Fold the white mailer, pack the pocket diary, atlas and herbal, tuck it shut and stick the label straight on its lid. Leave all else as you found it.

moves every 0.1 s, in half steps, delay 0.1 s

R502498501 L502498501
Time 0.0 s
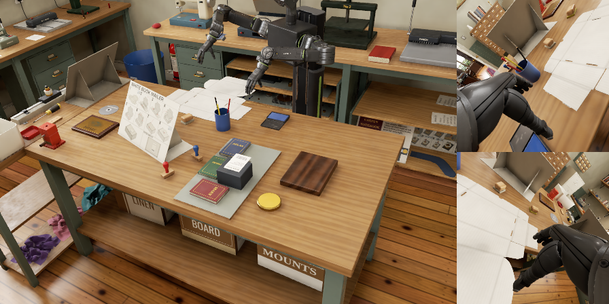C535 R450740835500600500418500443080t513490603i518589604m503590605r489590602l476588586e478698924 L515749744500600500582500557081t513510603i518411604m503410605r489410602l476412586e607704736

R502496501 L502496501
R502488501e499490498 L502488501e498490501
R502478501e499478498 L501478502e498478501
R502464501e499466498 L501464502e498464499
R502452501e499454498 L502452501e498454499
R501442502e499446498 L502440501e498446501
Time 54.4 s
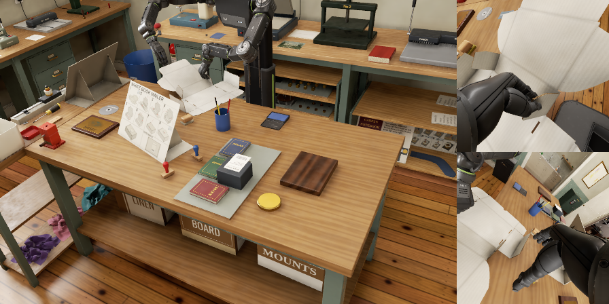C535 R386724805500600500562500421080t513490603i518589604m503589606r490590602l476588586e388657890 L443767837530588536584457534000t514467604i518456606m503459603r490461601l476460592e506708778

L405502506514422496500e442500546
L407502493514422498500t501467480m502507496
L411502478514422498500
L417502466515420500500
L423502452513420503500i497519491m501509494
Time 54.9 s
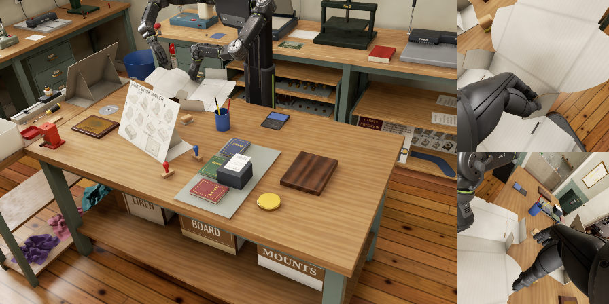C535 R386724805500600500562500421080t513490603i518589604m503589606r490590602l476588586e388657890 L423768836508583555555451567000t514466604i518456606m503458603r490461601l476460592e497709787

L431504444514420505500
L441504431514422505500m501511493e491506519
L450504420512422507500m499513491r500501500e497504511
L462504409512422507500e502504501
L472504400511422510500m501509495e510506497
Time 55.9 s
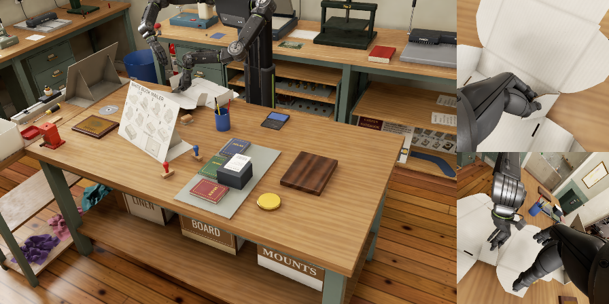C535 R386724805500600500562500421080t513490603i518589604m503589606r490590602l476588586e388657890 L404769801446573543480439577000t514466604i519456606m503458603r490461601l476460592e497711789

L492502399502458508500t500467480m501509495
L495500425502470506500m499513492r500501500
L499498455
L501498479499490502500m500510494
hold
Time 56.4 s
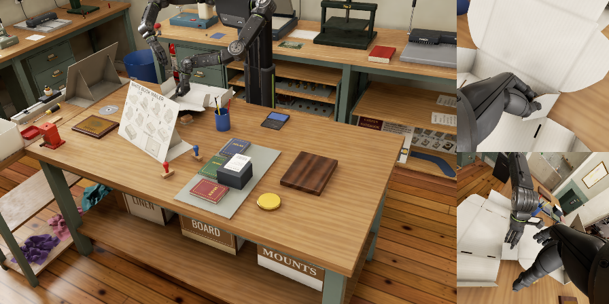C535 R386724805500600500562500421080t513490603i518589604m503589606r490590602l476588586e388657890 L402769787437570532467438571000t514466604i519456606m504459603r490461602l476460592e497710788

L504498499
hold
Lm500512493r500502499
hold
Li497520490m500511493
Lm501508495
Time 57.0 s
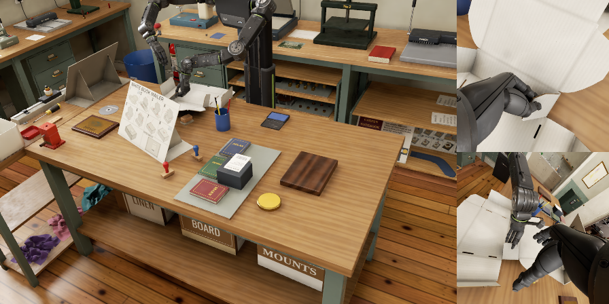C535 R386724805500600500562500421080t513490603i518589604m503589606r490590602l476588586e388657890 L402769787436570531466438571000t514466604i519456606m503459603r490461601l476460592e497710788

R506498500 L504496501
hold
L504498499501500502500m500510494
R504498499 L504498499
hold
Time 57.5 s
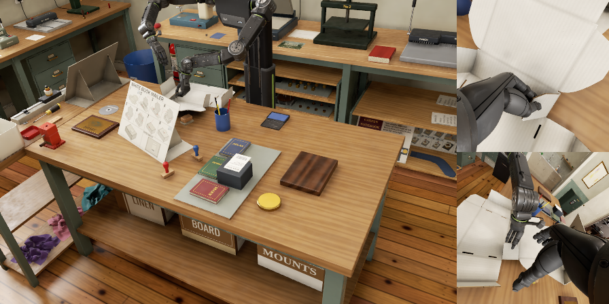C535 R386724805500600500562500421080t513490603i518589604m503589606r490590602l476588586e388657890 L402769787436570531467438571000t514466604i518456606m504458603r490461601l476460592e497710788

L504498501
L502498499
L497496495500502500500
L487492489500504500500
L479492485500506500500
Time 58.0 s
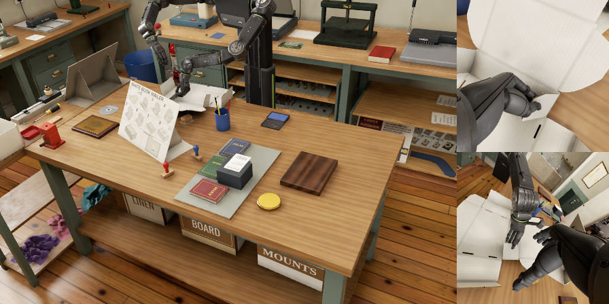C535 R386724805500600500562500421080t513490603i518589604m503589606r490590602l476588586e388657890 L402769786436570532467438571000t514466604i518456606m504459603r490461601l476460592e496710788

L477492481500508500500e467472509
L478498487501512502500t499467480i498521489m500509495e467472507
L481500491499514502500e472472505
Li498521490m500510494
L496498499m498513491r500501500
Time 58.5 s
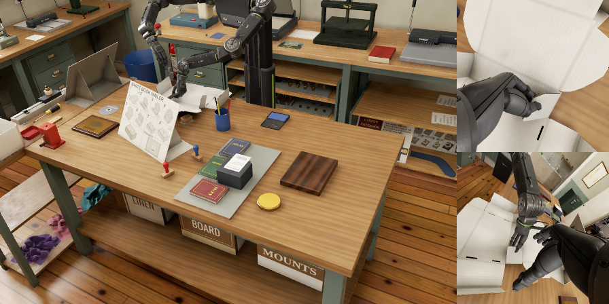C535 R386724805500600500562500421080t513490603i518589604m503589606r490590602l476588586e388657890 L397769784439570537473438573000t514466604i518456606m506458604r490461601l476460592e491705789

L502498499500502500500
Li498522489m500509495
Lm501508496r501502499
Lm500510494
Lm498514491
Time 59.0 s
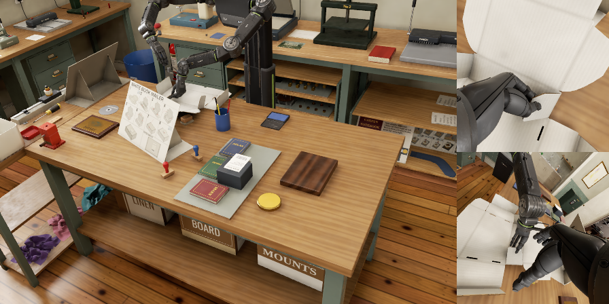C535 R386724805500600500562500421080t513490603i518589604m503589606r490590602l476588586e388657890 L397769783439570537473438574000t514466604i518456606m506458604r490461602l476460592e491705789

Lt499475487i499516493m497513492r500501500
Lt499491497i500506498m501504498
Lt500501500i501500500m502499501r500499500l500499500
Lt500501500i501499500m502498501r500498500l500498500
Lt499501499i500497500m501497500r500497500l500497500
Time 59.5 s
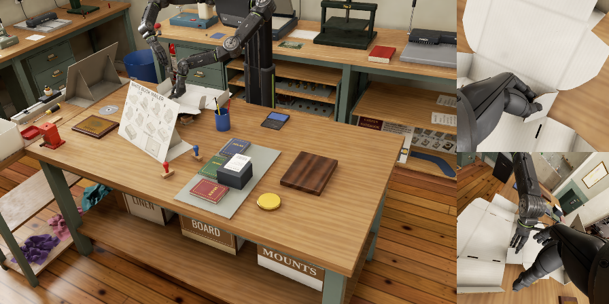C535 R386724805500600500562500421080t513490603i518589604m503589606r490590602l476588586e388657890 L397769783439570537473438574001t515470605i518455606m506458604r490461602l477459592e491705789

Lt499501499i500497500m501496500r500496500l500497500
Lt499504499i500490500m501493500r500493500l500491500
Lt498510500i500486500m500490501r500485501l500483500
Lt498516500i500484499m499486501r500482501l499482500
Lt499514500i500486499m498487500r499481500l500486500
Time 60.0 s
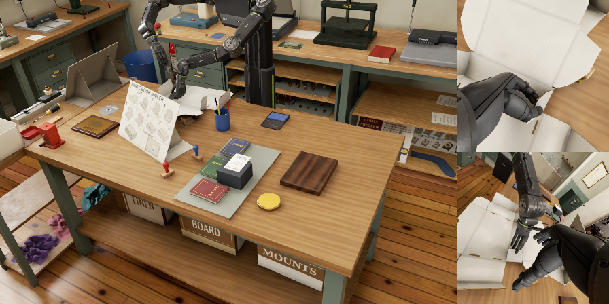C535 R386724805500600500562500421080t513490603i518589604m503589606r490590602l476588586e388657890 L397769783439570537473438574023t513479604i518442606m507445605r490446602l476443592e491705789

Li500492499l501490500
Lm497494500
Li500499500r500498500
hold
hold
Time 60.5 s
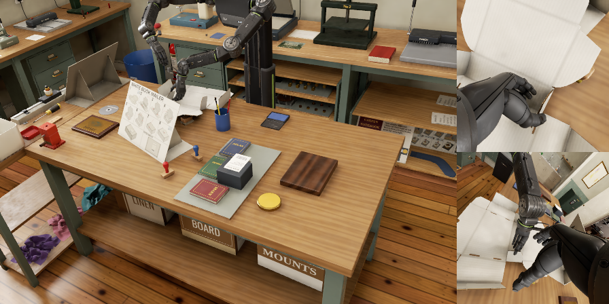C535 R386724805500600500562500421080t513490603i518589604m503589606r490590602l476588586e388657890 L397769783439570537473438574041t513488604i518434605m503435605r489434602l477433592e491705789

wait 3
L504496501
L512486497
L520470491
L529448486
R504498501 L533426483
L528400482500502500500t500499500e531470444
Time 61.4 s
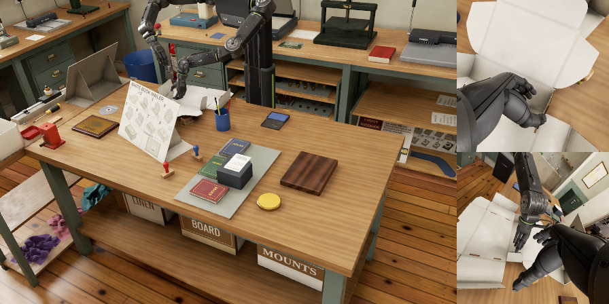C535 R386724805500600500562500421080t513490603i518589604m503589606r490590602l476588586e388657890 L399764782439570537473438574041t513488604i518434605m503435605r490434602l477433592e495704784

L522386480500508500500e524448440
L524402457496524501500e525442438
L529430428494544502500e532448442
L537460404491560504500e540462448
L544480393489570507500e541478458
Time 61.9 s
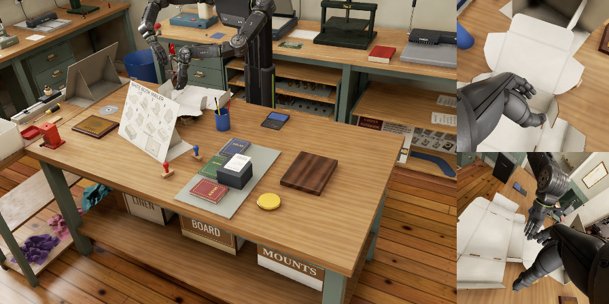C535 R386724805500600500562500421080t513490603i518589604m503589606r490590602l476588586e388657890 L404747774444571543484439578041t513487604i518434605m503435605r490434602l477433592e502696772

L549490394486574508500e541488468
L552494399484574510500
L555496409480574511500
L557498419479574514500
L562498430475574517500
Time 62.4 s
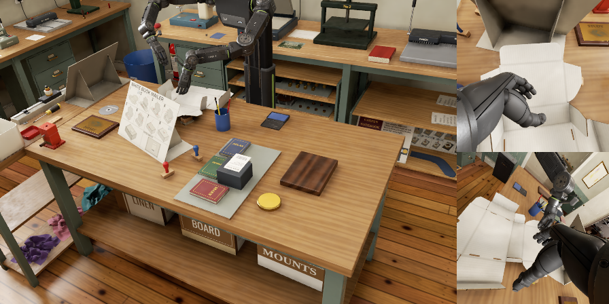C535 R386724805500600500562500421080t513490603i518589604m503589606r490590602l476588586e388657890 L413745754466573559527448581041t513487604i518434605m503435605r490434602l477433592e510694766

L567498439474572517500
L572496450472570520500
L574496460470570520500
L580496473469568523500
L583498485467566523500
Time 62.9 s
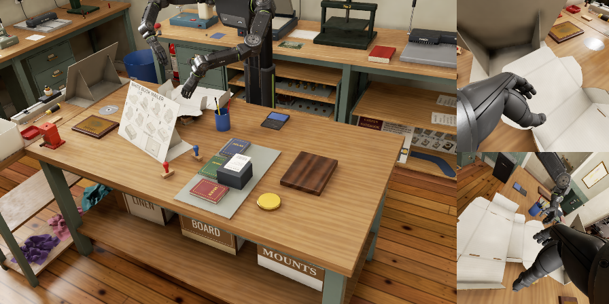C535 R386724805500600500562500421080t513490603i518589604m503589606r490590602l476588586e388657890 L427745743485581557569467565041t513487604i518434605m503435605r490434602l477433592e521695762

L588496496463564524500
L593496507461562525500e600506488
L598496520459560525500
L603496531457558526500
L609498544455556526500
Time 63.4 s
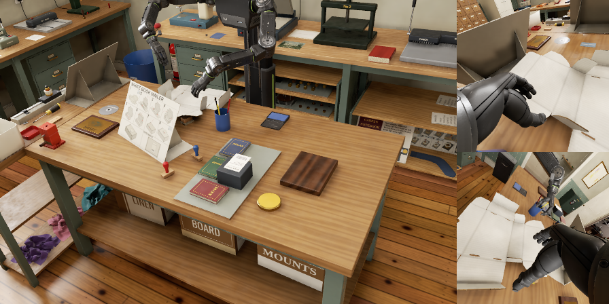C535 R386724805500600500562500421080t513490603i518589604m503589606r490590602l476588586e388657890 L444745742491592539594494534041t513487604i518434605m503435605r490434602l477433592e542696760

L612498556451554525500
L613498568451550525500
L608498573454544522500
L592498567461536518500
L572498555471528514500
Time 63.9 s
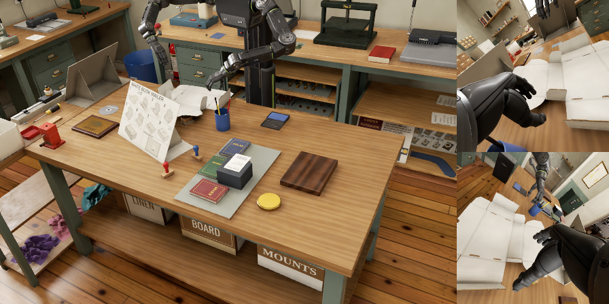C535 R386724805500600500562500421080t513490603i518589604m503589606r490590602l476588586e388657890 L466745752484598511599517499041t513487604i518434605m503435605r490434602l477433592e569693764

L545498536482518509500
L522500521
hold
hold
hold
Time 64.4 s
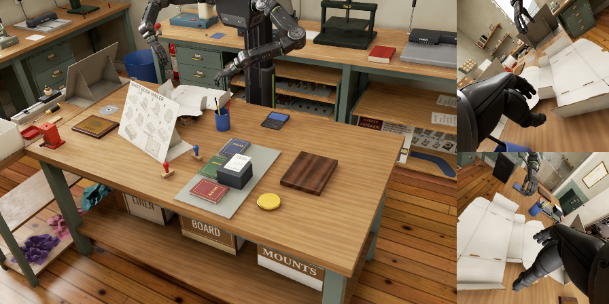C535 R386724805500600500562500421080t513490603i518589604m503589606r490590602l476588586e388657890 L473745757479598502597521487041t513487604i518434605m503435605r490434602l477433592e575690765

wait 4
L499500502
hold
hold
hold
L506486517
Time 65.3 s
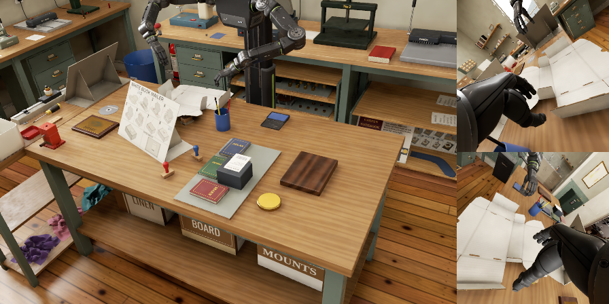C535 R386724805500600500562500421080t513490603i518589604m503589606r490590602l476588586e388657890 L472746757479598503597521487041t513487604i518434605m503435605r490434602l477433592e575690765

L511474532
L517460549
L520452559
L521452557
L517460549
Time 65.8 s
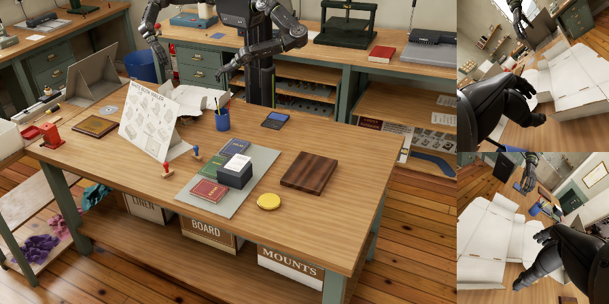C535 R386724805500600500562500421080t513490603i518589604m503589606r490590602l476588586e388657890 L475740764479598502597521488041t513487604i518434605m503435605r490434602l477433592e579686766

L511474532
hold
L502494508
hold
hold
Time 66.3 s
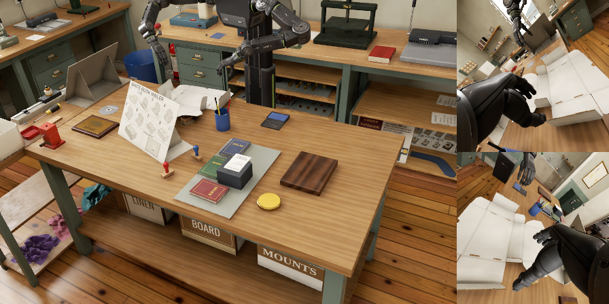C535 R386724805500600500562500421080t513490603i518589604m503589606r490590602l476588586e388657890 L476735769479598503597521488041t513487604i518434605m503435605r490434602l477433592e581684767

hold
B499497502
B497487508
B494472516
B492458523
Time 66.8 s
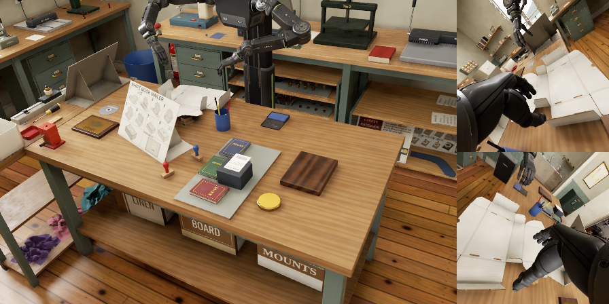C535 R386724805500600500564501423080t513490603i518589604m503589606r490590602l476588586e384657892 L477736771479598503597521490041t513487604i518434605m503435605r490434602l477433592e580684773

B490449528
L493496512 B489443532
B489443532
B490447530
B492456525
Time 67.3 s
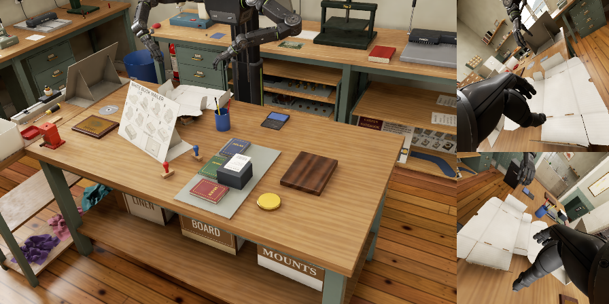C535 R375724816500600500572500430080t513490603i518589604m503589606r490590602l476588586e366657900 L469735792479598500598521500041t513487604i518434605m503435605r490434602l477433592e574684803

B494468519
B496482511
hold
hold
hold
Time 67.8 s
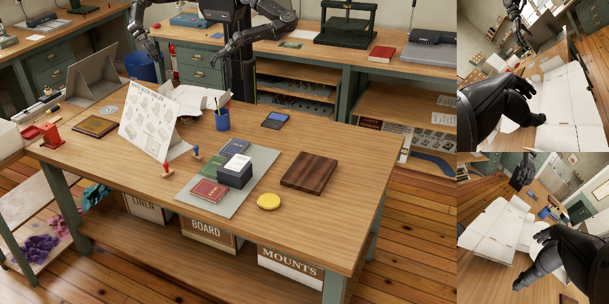C535 R372724818500600500574500433080t513490603i518589604m503589606r490590602l476588586e360657901 L467735798479598499598521504041t513487604i518434605m503435605r490434602l477433592e571684813

hold
hold
hold
R499502504 L499502504
R502512501e501516496 L502512501e498516499
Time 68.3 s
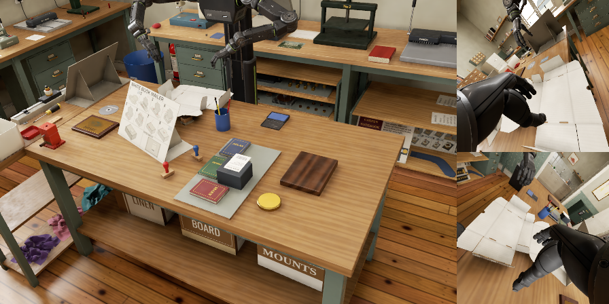C535 R372724818500600500574500433080t513490603i518589604m503589606r490590602l476588586e360657902 L467735798479598499598521504041t513487604i518434605m503435605r490434602l477433592e571684812

R504528501e501532496 L502528501e498532499
R502546501e501548496 L502546501e498550499
R501560502e501560496 L501562502e498560499
R499570502e501568496 L499572502e496568499
R499568502e501568496 L499568502e496566499
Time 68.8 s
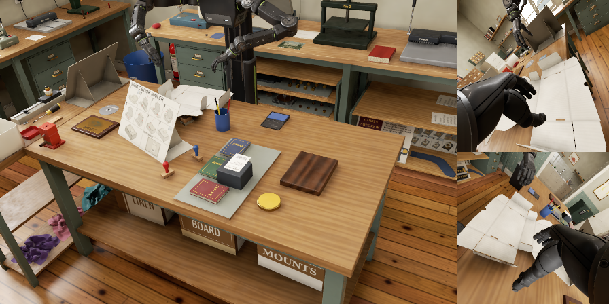C535 R372733818500600500574500433080t513490603i518589604m503589606r490590602l476588586e360666901 L468745797479598499598521504041t513487604i518434605m503435605r490434602l477433592e571692813

R501562502e501564496 L501562502e498562499
R502558501e501562498 L501558502e498562499
R503558503e501562498 L503558503e498562499
R501560504e501562498 L501560504e498564501
R501556502e501560498 L501556502e498560501
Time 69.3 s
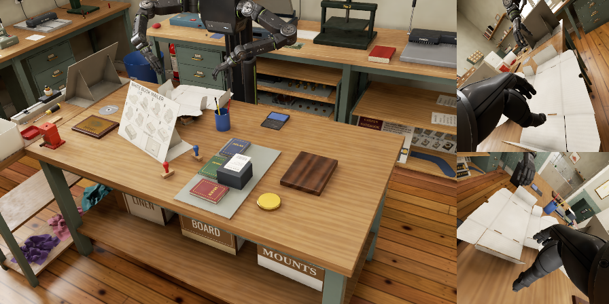C535 R372746818500600500574500433080t513490603i518589604m503589606r490590602l476588586e360678901 L468757798479598499598521504041t513487604i518434605m503435605r490434602l477433592e571705813

R501552502e501556496 L501552502e498556499
R501546502e501552498 L501546502e499554498
R501536502e502546499 L501536502e499548498
R501522502
hold
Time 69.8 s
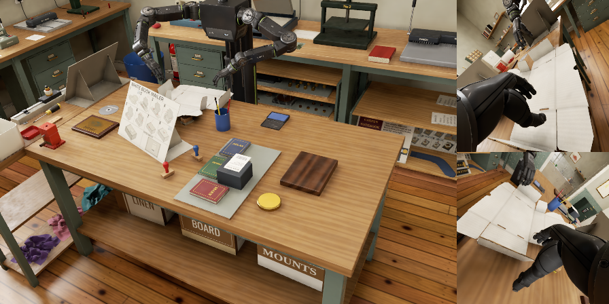C535 R372755818500600500574500433080t513490603i518589604m503589606r490590602l476588586e360687902 L468766797479598499598521504041t513487604i518434605m503435605r490434602l477433592e571714813

hold
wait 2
Lt499502501i499497501m500504498r500501500
Lt500509502i498489502m500517489r500511497l500504500
Lt500517501i496482500m501524476r501525482l503521493
Lt500520499i496482498m502523465r502531462l506534476
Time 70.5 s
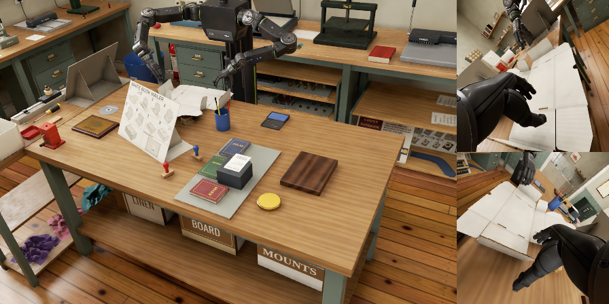C535 R372755818500600500574500433080t513490603i518589604m503589606r490590602l476588586e360688901 L468766797479598499598521504044t513493606i517427607m503446599r490441600l477435592e571715813

Lt500514497i497488497m502512470r502520459l504528463
L501500502t500508498m501505482r501507475l502513468
Lm500501493l500502481
Lm500500497r500500498
Lr500500497l500499497
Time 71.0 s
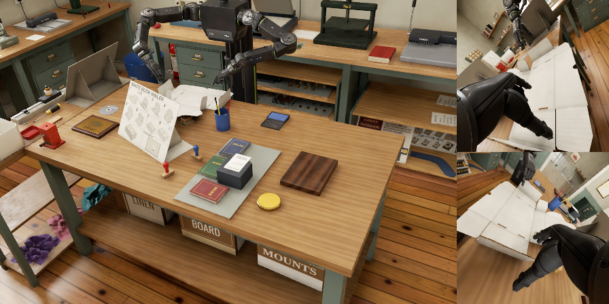C535 R372755818500600500574500433080t513490603i518589604m503589606r490590602l476588586e360688901 L468766797479598499598521504060t513511603i513413604m505464564r492467559l482468552e571715813

Lm500500499l500500499
Ri499500500m500495500r500498500 Ll500499499
Ri498500500m500474496r500483501l501493504
Ri496500500m501454479r501456489l503469505
Ri496500500m502456465r502447464l506448489
Rm502474463r502463455l505453464
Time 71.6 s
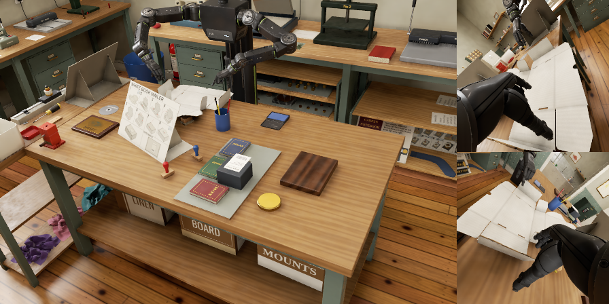C535 R372755818500600500574500433068t513490603i515589604m504553594r490558599l478568592e360688901 L467766797479598499598521504060t513511603i513413604m505463562r492467556l482467550e571715813

Rr501487466l503476460
Rr501499485l501495476
Rm500499496l500502493
R503496503t500502501i500497501r500500498l500501497 Lt500497501i500503501
R511480503497492495500t500507501i500492499 L504504501t500492501i500508499
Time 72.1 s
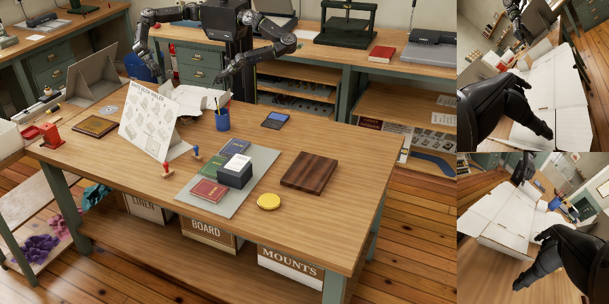C535 R372755818500600500574500433060t513490603i513588604m505537563r492533557l482532552e360688901 L467766797479598499598521504060t513511603i513413604m505463562r492467556l482467550e571715813

R524458504493484489500t500510498i500488494 L508508500499502498500t500490498i500512493
R538430504487472481500t500512494i500488489 L514512498t500489493i500512489
R553410505483466475500i500490488 L516516498499502498500t500488488i500510488
R568402507480462470500i499497494 L519518501499502498500t500489488i499503494
R581410510479462468500i500497496 L522522505499504496500t500496493i500503496
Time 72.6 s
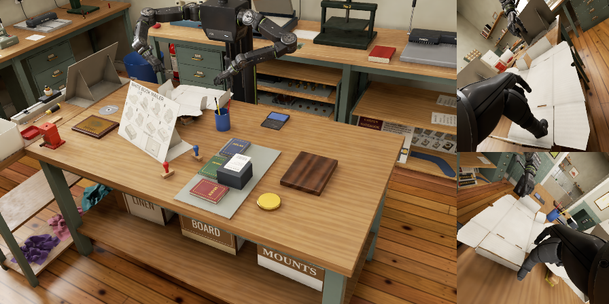C535 R379744818510599494582488444031t517510604i513570594m505536562r492534556l482533550e359688904 L469768797480598499598520503035t513494596i513431594m505463562r492467556l482467550e572714813

R590448522482474472500t498495490i500498498e492536519 L524524512501504496500t500498498i500499500
R594494533488490476500t498500488 L523526519501504496500t500497500i501505498m500500499r500500499l501500499
R580546545495508487500t499502493 L523526523501504496500t500499499i500501499m500501500l501500500
R563582552499522496500t500504494 L523526525499504496500t500497499i500503499m500500499
R541606555503530503500t501503497 L524528521499506496500t500500499i500499500m500500501
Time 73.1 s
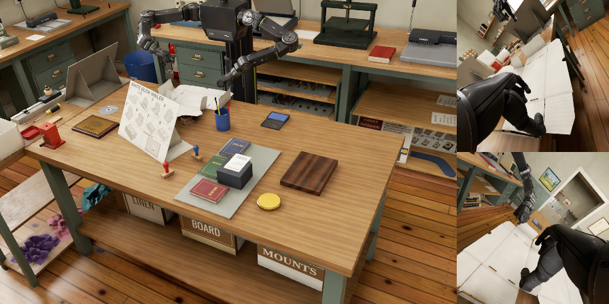C535 R396740822526596486585471455031t512508593i513568591m505536562r492534556l482533550e357695910 L474773799482598500598518500028t513489591i513433591m505464562r492467555l482467550e574713815

R525616557506534507500t500503500i500496499r500500499e493522552 L524528514
R513620557508536508500t500499500i500500501r500501500e495518545 L524526504501504496500
R505620557509538510500t500501500i500498500r500500499e497512536 L521522494
R500620556509538512500t500501499i500502501r500500501e498504523 L518518489499504496500
R500616554509536512500i500501500e499500511 L515514488
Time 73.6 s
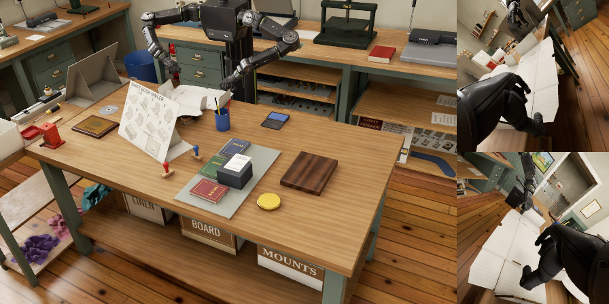C535 R400763833517597486573478435028t513510591i513566591m505536562r492534555l482533550e356698919 L478779801485599501599515498028t513489591i513433591m505464563r492467555l482467550e575713816

R500600548509530512500e501502496 L514512490499502498500
R499580537508524508500e501502489 L512510491
R500550525e501502489
Rr500500499e500500494
hold
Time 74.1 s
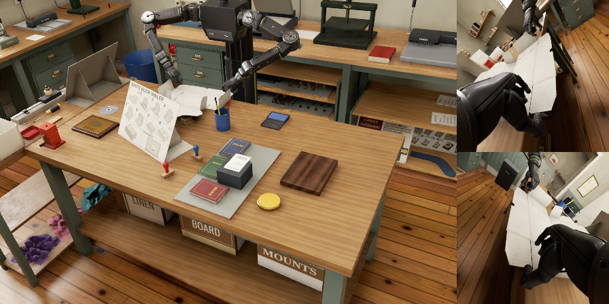C535 R399780840509599489561485422028t513511591i513567592m505536562r492534556l482533550e356698919 L481781799486599501599514496028t513489591i513433591m505464563r492467555l482467550e575713816

R501502504
hold
hold
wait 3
R499498502
hold
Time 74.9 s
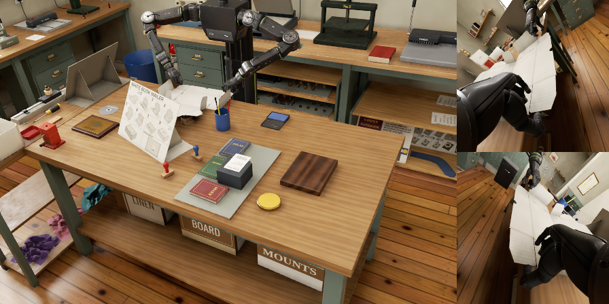C535 R399781841509599489561486422028t513511591i513567592m505536562r492534555l482533550e356698918 L481781798486599501599514497028t513489591i513433591m505464563r492467555l482467550e575713816

hold
hold
hold
R504518501e502518493 L499516502
R510534499e503528489 L495532505500502500500
R517534495e505530480 L486532510
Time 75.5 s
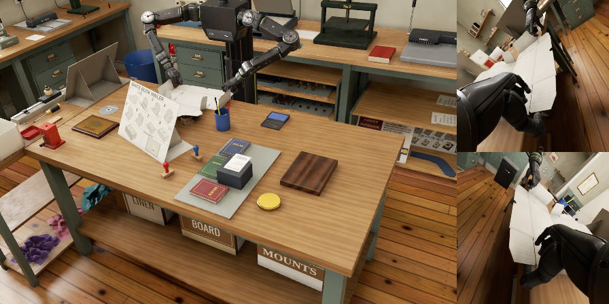C535 R399782841509599489561486422028t513511591i513567592m505536562r492534555l482533550e356700918 L481782798486599501599514497028t513489591i513433591m505464563r492467555l482467550e575714816

R524520490e504516476 L478518512
R522500490e502506485 L480498511
R517484494e500498494 L486482510
R512472497e499496504 L492472508
R510466497 L491468506
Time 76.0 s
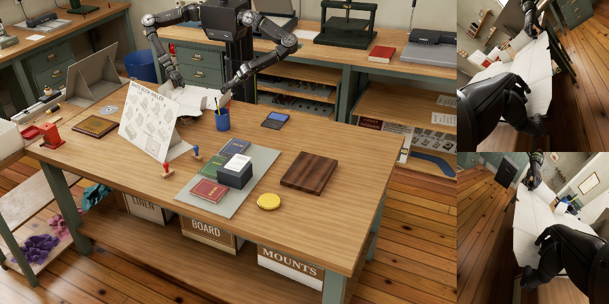C535 R402784839509599489561486422029t511510591i513567592m505536562r492534555l482533550e357702916 L478784800486599501599514496030t512491591i513433591m505464563r492467555l482467550e573716815

R512464497t501502499 L491466506t502498499
R512466497 L489468507
R510474497500502500500t502503498 L491476506t503497499
Rt503503498 L495484505t503497499
Rt503503498 Lt503497499
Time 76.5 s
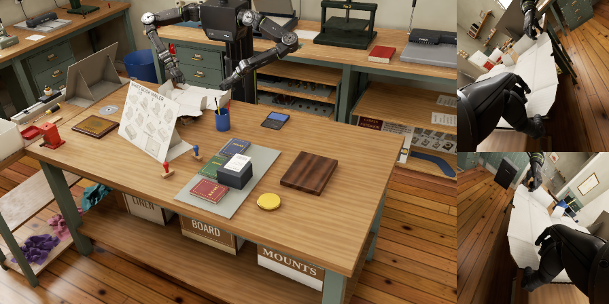C535 R404778838509599489561486422029t511510591i513567592m505536562r492534555l482533550e357700917 L476779801486599501599514495030t512490591i513433591m505464563r492467555l482467550e573714815

Rt503503499 Lt502497499
hold
hold
hold
R514484492 L487482505500496500500
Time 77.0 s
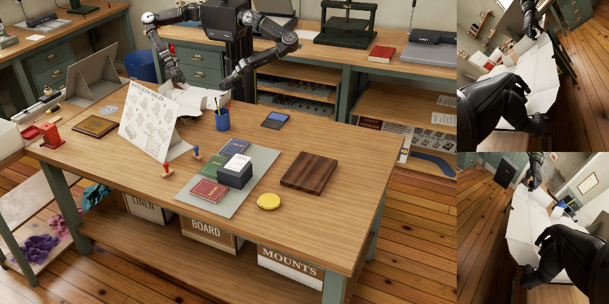C535 R404778838508599489560486421028t513511590i513567592m505536562r492534555l482533550e357699917 L476778801486599501599514495028t513489590i513433591m505464563r492467555l482467550e574714815

R529468484500504500500 L473466509500494500500
R544456470498512501500 L451454511501486502500
R552454455498522499500t502501499 L435458511501478504500
R560466443495528497500 L421470513500472506500
R561480434493532496500 L414484512498468509500
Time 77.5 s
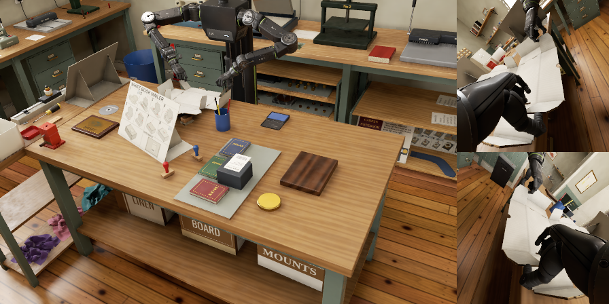C535 R410772834508599489555486418027t514512590i513567592m505536562r492534555l482533550e357701913 L469772802486599500599514503027t514487590i513433591m505464563r492467555l482467550e569718812

R564494436490534494500 L413498516499466511500
R565510442488536495500t500499500 L416514520497464511500t500501500
R562534451486536495500t499499500 L427536521497466511500
R552554462486534495500 L441554520497468511500t499502500
R540568473489526497500 L457566517496476509500
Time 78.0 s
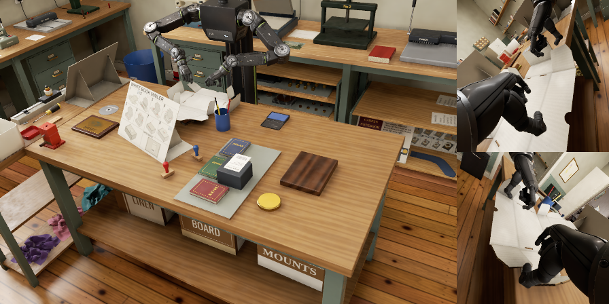C535 R422773821507598482535480409027t514512590i513567592m505536562r492534555l482533550e363719905 L453774805480598495595520525027t514488590i513433591m505464563r492467555l482467550e558735814

R531568484493518498500t499499500 L471566516t499501500
R521550492496508499500 L483548513
hold
R504512501
R501500502 L501498502
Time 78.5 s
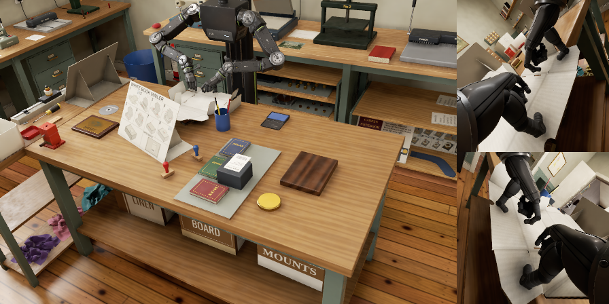C535 R427783818506597477526476406028t513511590i513567592m505536562r492534555l482533550e368729904 L448784807478597492592524532028t513489590i513433591m505464563r492467555l482467550e554743819

R491474506500498500500e487474499 L510472497500502500500
R481446513502494501500 L521446492501506498500
R463426524507482502500 L541426483502518493500
R447418535509472504500 L560418476501528489500
R433418542509468504500 L573418471501532489500
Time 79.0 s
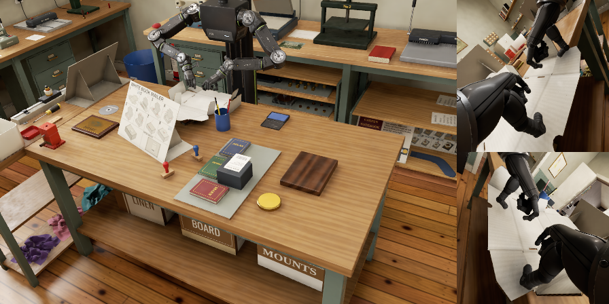C535 R423776820507598479531478408028t513511590i513567592m505536562r492534555l482533550e363718906 L451776805479598494594522528028t513489590i513433591m505464563r492467555l482467550e559734814

R429416543509472502500 L576418468502528491500
R443416534 L560416476503518495500
R466418521 L538420486
R484440510 L517442495
L506466498
